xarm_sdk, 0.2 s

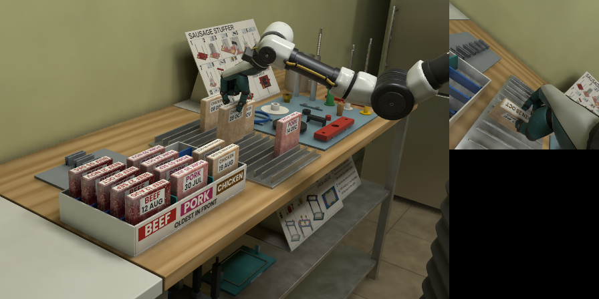R 626 -425 162, 0 0 -100, 88 -48 0, 9, tips 15 29 124, 16 60 125, 6 44 68, -10 40 60, -21 39 54. Base. Camera 521 1011 638, 8 -92 -39, -99 -11 6
arm.set_servo_cartesian([625.8, -424.9, 162.4, 179.8, 0.0, 61.3])
arm.set_gripper_position(78)
arm.move_thumb(15.0, 28.6, 124.3)
arm.move_index(15.5, 60.4, 125.0)
arm.move_middle(6.2, 44.3, 67.7)
arm.move_ring(-9.6, 39.8, 59.6)
arm.move_little(-20.9, 39.1, 53.9)
base.move(0.0, 0.0, 0.0)

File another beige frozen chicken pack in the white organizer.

arm.set_servo_cartesian([626.0, -424.0, 217.4, 179.9, 0.0, 61.3])
arm.set_gripper_position(0)
arm.move_thumb(15.8, 41.6, 120.3)
arm.move_index(17.3, 48.2, 120.7)
arm.move_middle(6.2, 44.2, 65.5)
arm.move_ring(-9.6, 40.8, 57.3)
arm.move_little(-20.5, 40.0, 52.3)
base.move(-0.2, -0.1, 0.0)
